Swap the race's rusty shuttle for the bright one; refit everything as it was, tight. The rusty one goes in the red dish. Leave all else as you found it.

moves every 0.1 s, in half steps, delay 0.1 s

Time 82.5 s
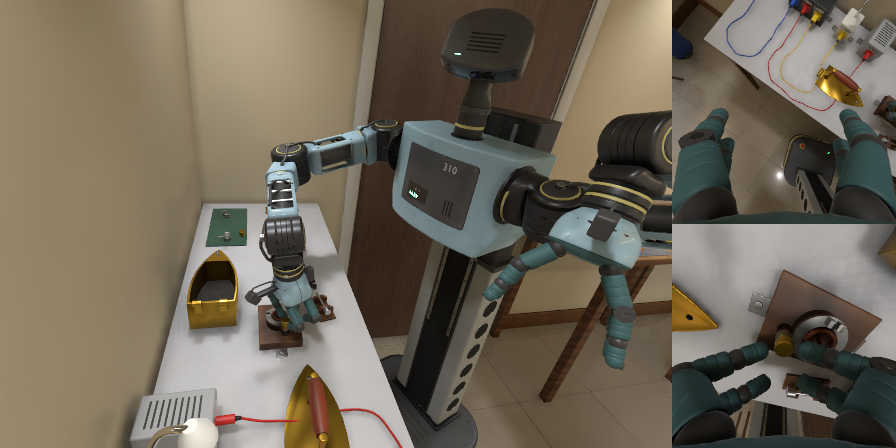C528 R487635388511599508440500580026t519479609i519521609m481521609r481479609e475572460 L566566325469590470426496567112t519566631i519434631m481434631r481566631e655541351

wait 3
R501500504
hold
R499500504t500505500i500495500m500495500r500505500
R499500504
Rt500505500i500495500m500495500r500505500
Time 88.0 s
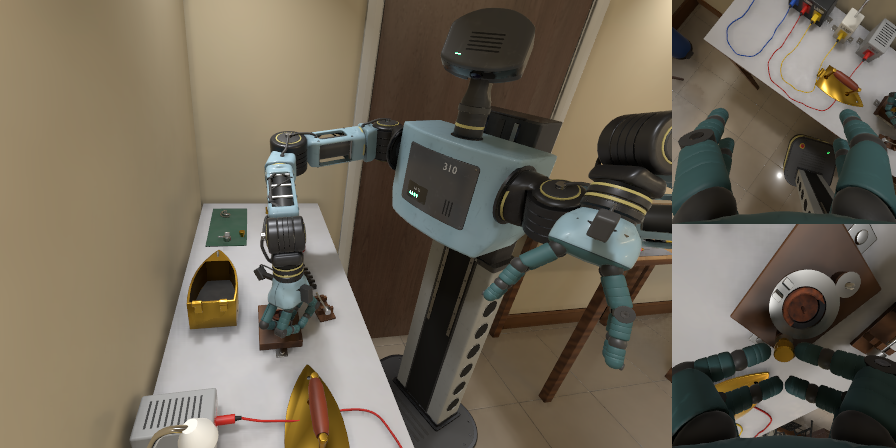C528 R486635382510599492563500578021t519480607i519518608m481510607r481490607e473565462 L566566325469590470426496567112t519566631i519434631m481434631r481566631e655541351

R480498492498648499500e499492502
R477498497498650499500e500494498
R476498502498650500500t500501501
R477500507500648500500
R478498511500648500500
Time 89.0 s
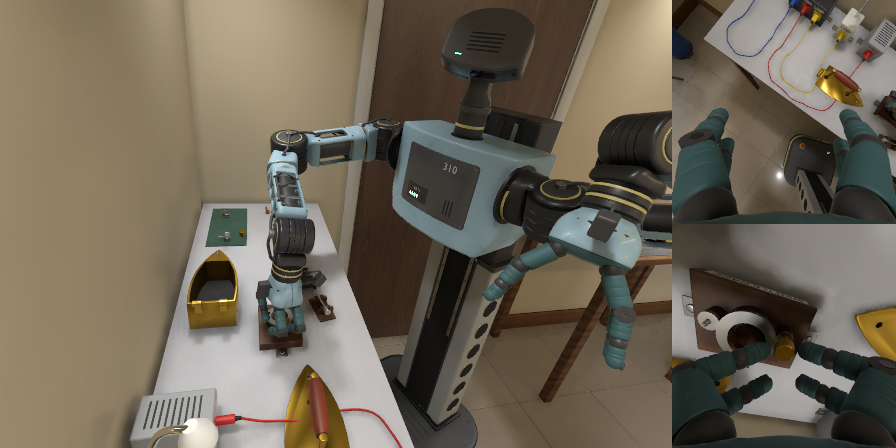C528 R478635383488599494541500409023t519481609i519520609m481519609r481481608e473564460 L566566325469590470426496567112t519566631i519434631m481434631r481566631e655541351

R502498526500648500500e506510490
R508498525500648500500e505512495
R512498524500648500500e505512495
R517500521500650500500e505514495
R519498518500650500500e503514497
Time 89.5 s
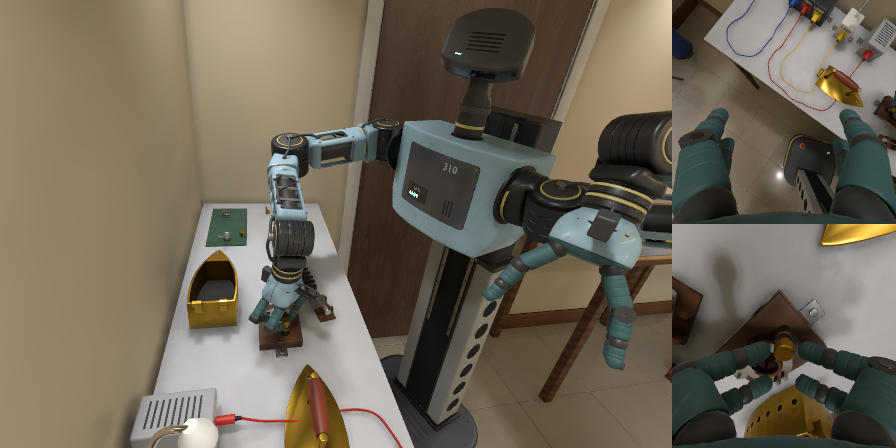C528 R478635388489599507444500417023t519481609i519520609m481519609r481481608e474566459 L566566325469590470426496567112t519566631i519434631m481434631r481566631e655541351

R522500513500650500500e503516497
R525500509500648500500e502516501
R525498502500648500500e502516501
R524500498500648500500t500505500i500495500m500496501r500504501e501516506
R523498495500650500500e500516508
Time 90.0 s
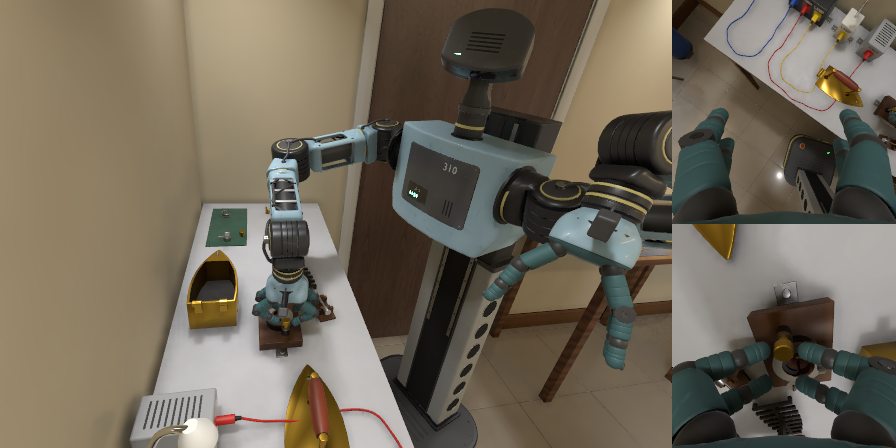C528 R483636390501599513400500506023t519481609i519520609m481519609r481481608e475569459 L566566325469590470426496567112t519566631i519434631m481434631r481566631e655541351

R521500491500642500500t500505499i500495500m500495500r500505500e500514508
R515498492500604500500t500500499i500495500m500495500r500505500
Rt500501500i500499500m500497500r500503500
Rt500509493i500488490m500489491r500511491
Rt500517486i500478479m500480480r500520480
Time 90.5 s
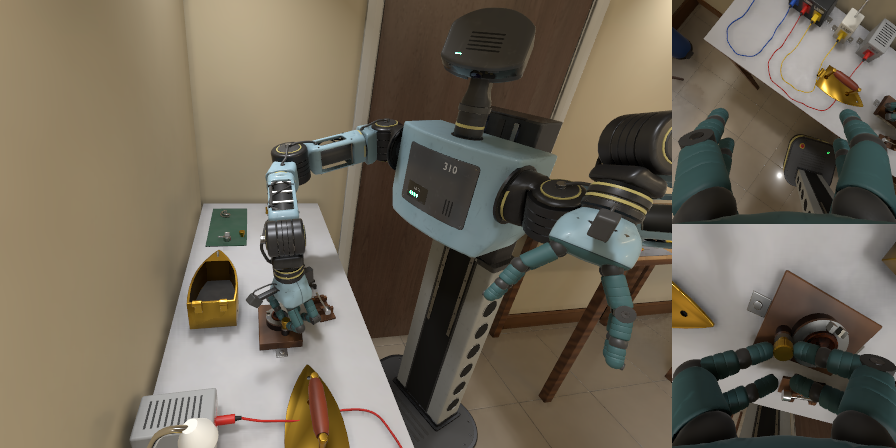C528 R487635389510599508438500578015t519484609i519515610m481513609r481487609e475571460 L566566325469590470426496567112t519566631i519434631m481434631r481566631e655541351

R500500502498502500500t500519481i500475471m500478474r500522474
Rt500517484i500477475m500486486r500514486
Rt500517487i500477478m500487490r500513490
Rt500516488i500478479r500512491
R497496505500476500500i500479480m500488491r500512491
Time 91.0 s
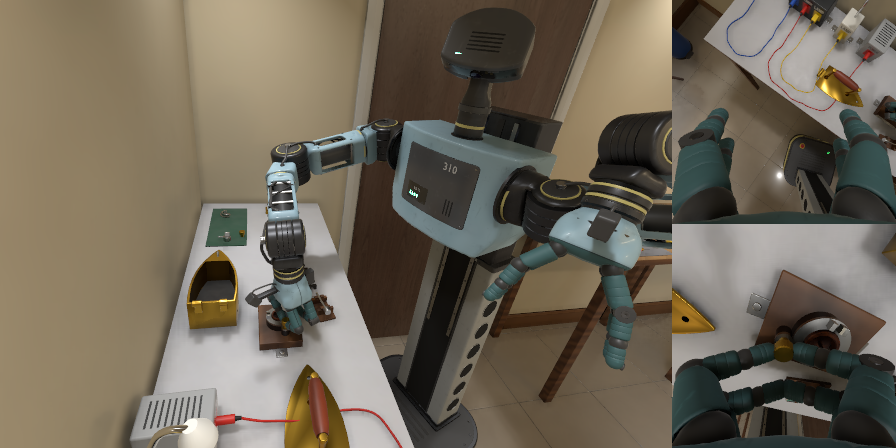C528 R487636388510599508440500580010t519487608i519513608m481505602r481495602e475572460 L566566325469590470426496567112t519566631i519434631m481434631r481566631e655541351

R492496510500432500500t500515489i500479482
R485496514500390500500i500480483m500489491r500511491
R480498513500364500500t500514490i500481484m500490492r500510492
R478498509500356500500t500513490m500491492r500509492e500482492
R475498506500352500500t500512491i500482485m500491493r500509493e499478494
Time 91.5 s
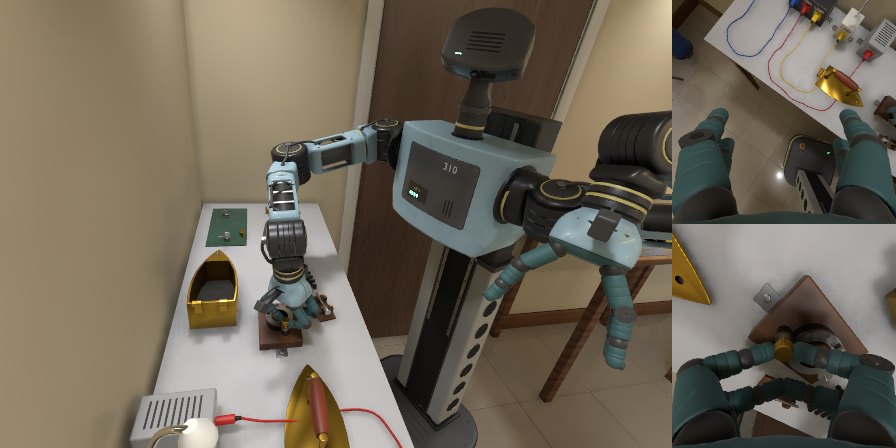C528 R485636390506599512410500544011t519487608i519514608m481505604r481495604e475571459 L566566325469590470426496567112t519566631i519434631m481434631r481566631e655541351

R476498502500352502500t500512492i500482486m500492494r500508494e498480499
R476498495500350502500i500483486e498484500
R477498491500352500500e498482499
R480498486500350500500i500483487m500493494r500507494
R484498483500352500500t500511492
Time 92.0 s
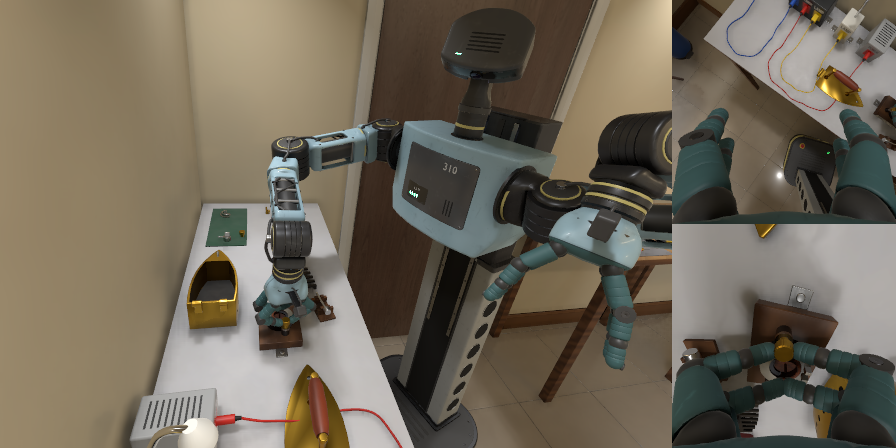C528 R480636390493599511416500446011t519487608i519514608m481505604r481495604e474567459 L566566325469590470426496567112t519566631i519434631m481434631r481566631e655541351

R489498480500352500500
R493498479500352500500i500484487e497488503
R499498478500350500500t500511493r500507495e497488503
R503498479500350502500e496486507
R510498479500350500500
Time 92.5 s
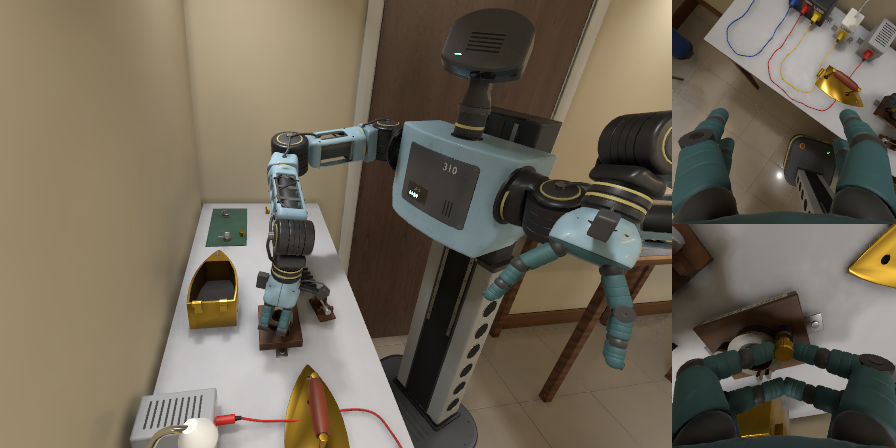C528 R477636385487599500502500400011t519487609i519514608m481505604r481495604e474565460 L566566325469590470426496567112t519566631i519434631m481434631r481566631e655541351

R514498482500352500500
R517498486500352500500
R520498489498352500500e497498505
R523498493498350500500
R524498498498350500500
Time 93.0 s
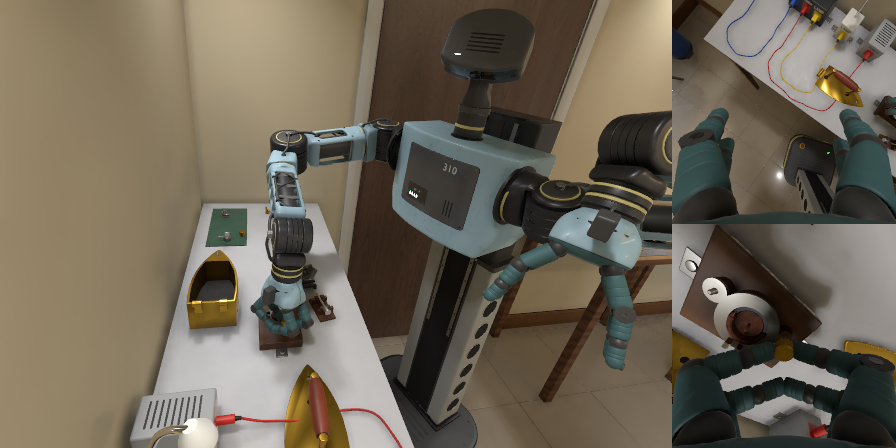C528 R480636381493599489587500450011t519487609i519514608m481505604r481494604e473564461 L566566325469590470426496567112t519566631i519434631m481434631r481566631e655541351

R526498504500350500500i500484488m500494495r500506495
R525498509500350500500
R524498513500350500500e502506500
R521498518498350500500t500505497i500491495m500497498r500503498e501500498
R517498521498352500500t500500499i500500499m500499500r500501500e503498493
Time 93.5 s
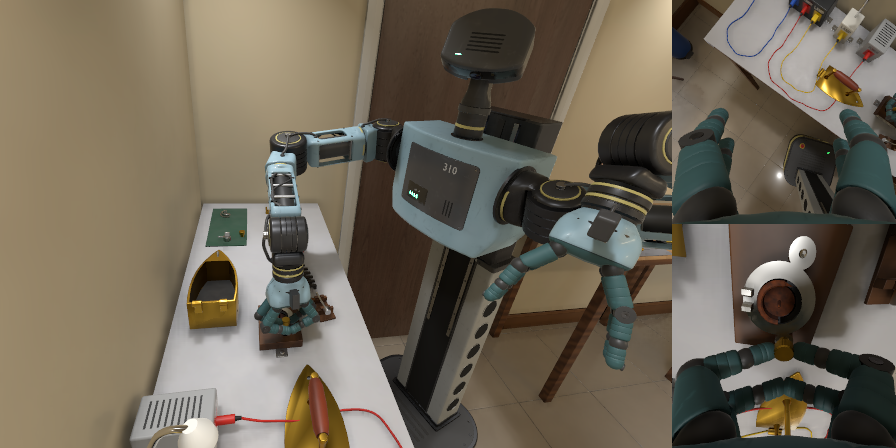C528 R485635381506599489587500549011t519487609i519514609m481505605r481494604e473565462 L566566325469590470426496567112t519566631i519434631m481434631r481566631e655541351

Rt500498500i500502500m500502500r500498500
R501500504500488500500t500496500i500504500m500504500r500496500
R492500494500570500500t500494500i500506500m500510501r500491501
R487500487500622500500i500506499m500510502r500490502
R483498488500642500500t500499500i500502500m500509503r500492503e499494502
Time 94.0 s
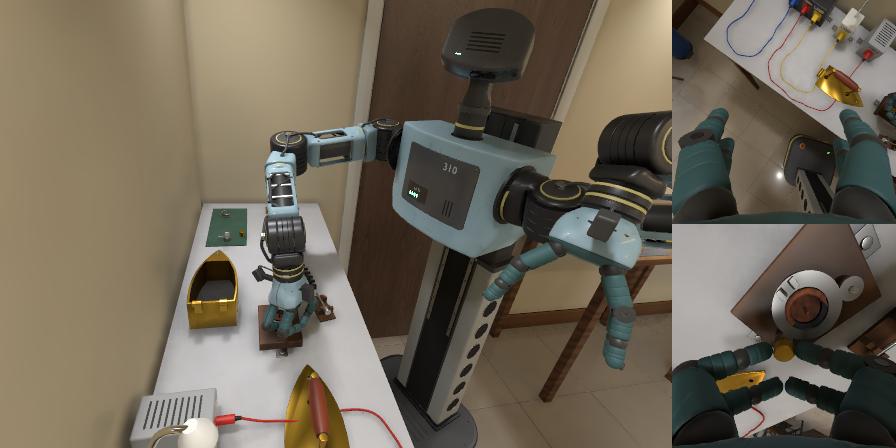C528 R487635383511599493556500583020t519482609i519518609m481510606r481490605e473565461 L566566325469590470426496567112t519566631i519434631m481434631r481566631e655541351

R479498490500648500500i500499500r500495502e500490498
R478498495498648500500r500497502e500492498
R477498499498650500500i500499500e500496500
R477498505498650500500m500501501e501494496
R478498509498650499500e501494496
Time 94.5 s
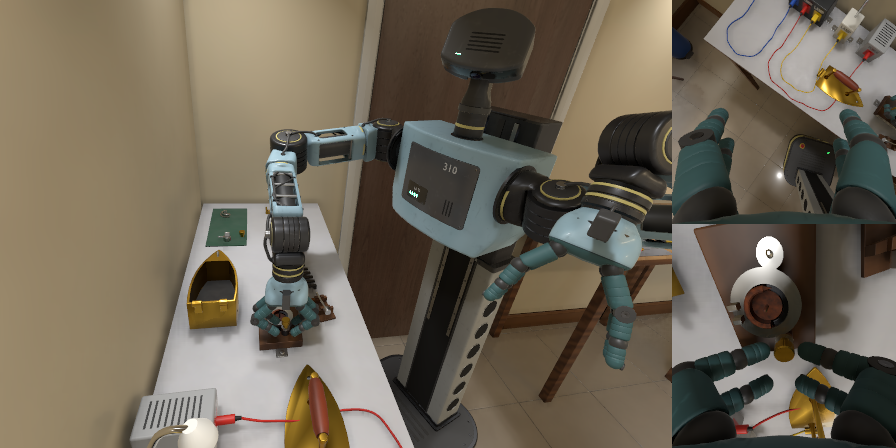C528 R482635380499599487600501499023t519481609i519520609m481519608r481481609e473564462 L566566325469590470426496567112t519566631i519434631m481434631r481566631e655541351

R479498515500648498500
R482498519500648500500r500499500
R487498522500648500500
R491500525500650500500e506502488
R496500526498650500500
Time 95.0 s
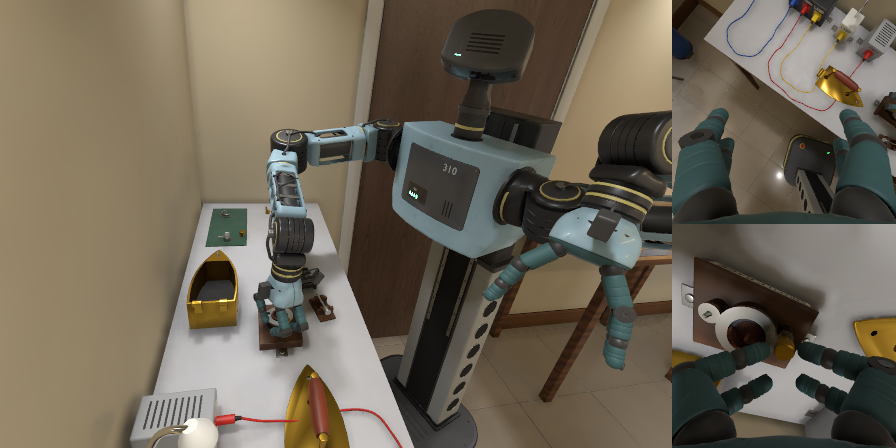C528 R478635383489599494551500414023t519481609i519520609m481519609r481481609e473564461 L566566325469590470426496567112t519566631i519434631m481434631r481566631e655542351

R500500527500650500500
R504500528500650500500
R510500524500648500500e505514495
R516500523500648500500e504510493
R519498518500648500500e504510493
